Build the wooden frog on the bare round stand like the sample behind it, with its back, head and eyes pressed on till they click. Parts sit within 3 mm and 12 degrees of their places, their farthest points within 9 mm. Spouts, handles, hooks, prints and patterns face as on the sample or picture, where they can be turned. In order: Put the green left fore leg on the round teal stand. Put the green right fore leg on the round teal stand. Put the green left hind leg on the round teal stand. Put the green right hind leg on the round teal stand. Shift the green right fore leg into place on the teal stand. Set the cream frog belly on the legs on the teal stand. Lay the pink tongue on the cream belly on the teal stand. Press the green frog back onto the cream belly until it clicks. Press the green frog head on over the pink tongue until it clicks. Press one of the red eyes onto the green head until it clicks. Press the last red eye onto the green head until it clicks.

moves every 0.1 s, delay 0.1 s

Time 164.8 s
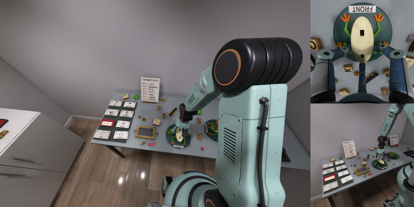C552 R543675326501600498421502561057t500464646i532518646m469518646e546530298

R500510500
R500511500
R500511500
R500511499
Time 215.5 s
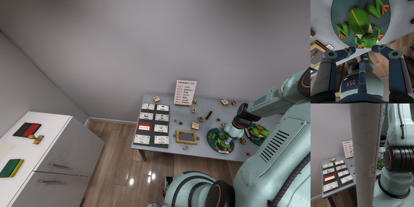C552 R609664305497598480542483411041t500473646i528516647m477514646e585527285

R470488519502491500500t500499500i497498500
R459492527503486500500
R452497531503482500500
R449499533504480501500
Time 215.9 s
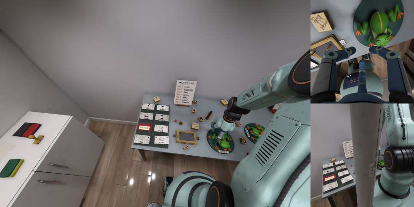C552 R596660314501599483556486418037t500474646i524514647m478513646e576524285

R450500533505480501500
R449500533505480501500
R449500533504480502500
R449500533504480503500
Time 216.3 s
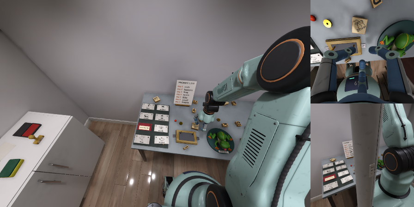C552 R574660329504599490578490438037t500473646i523513646m478513646e563524289

R449501534504480503500
R450503533504480503500
R451507532504480503500
R459516527503482503500
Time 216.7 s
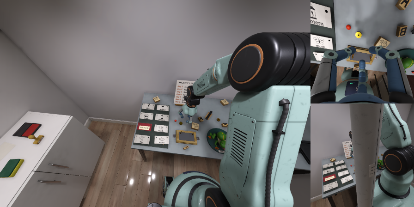C552 R552660344503600496593496464037t500473646i523513646m478513646e552527294

R469526521503484503500
R482530514503489502500
R492530507502494502500
R498523501501497501500
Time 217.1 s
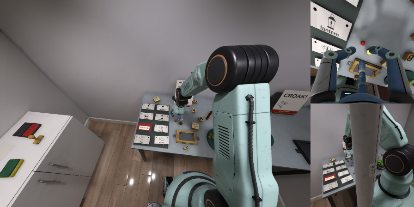C552 R540671352501600500599499484037t500473646i523513646m478513646e545535302

R500515500
R500507500
R500503500
hold
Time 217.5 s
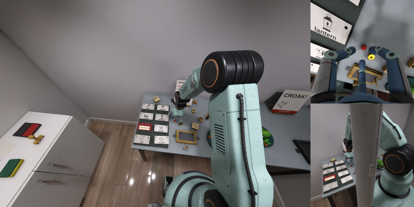C552 R540677352500600501599500485037t500473646i523513646m478513646e544540306

hold
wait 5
R502509500
R504518500
R503521500
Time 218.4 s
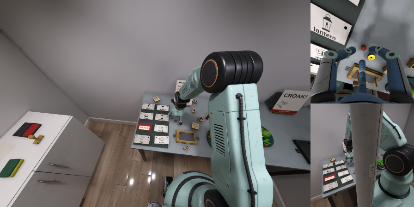C552 R540679352500600501599500485037t500473646i523513646m478513646e544541308

R502520500
R501514500
R501509500
R500505500
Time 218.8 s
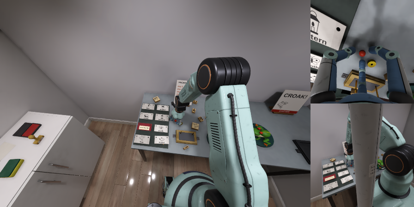C552 R541687352500600501599500485037t500473646i523513646m478513646e544547311

hold
hold
Rt500511500i490494500m509495500
hold
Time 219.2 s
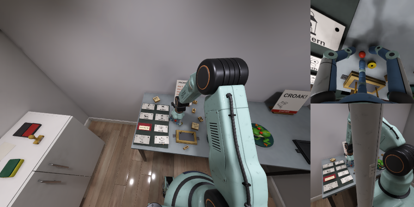C552 R541688352500600501599500485037t500474646i523513646m478513646e544547312

Rt500512500i489494500m510494500
Rt500504498i494497497m505497497
Rt500514493i482490489m517490490
Rt500522487i473484480m527485481
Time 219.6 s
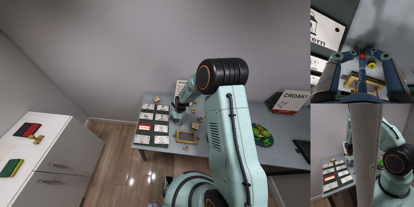C552 R541688352500600501599500485014t500485646i513508646m487508645e544547312

Rt500523486i472483478m529484478
hold
Rm528485479
hold
hold
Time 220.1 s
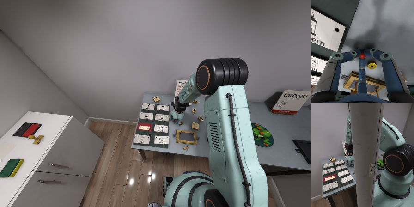C552 R541688352500600501599500485011t500487645i512507645m488507645e544548312

R500492500
R501481500
R502467499499498500500
R505456496499494500500
